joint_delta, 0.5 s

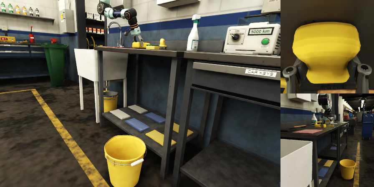R joints -10 -15 100 24 -82 -83, 238 140 934, 0 42 -91, -100 -1 0, 56. Torso joints 518. Base. Camera 1245 -729 905, -71 64 -28, 66 75 5

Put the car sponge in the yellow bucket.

R525498603503398521490
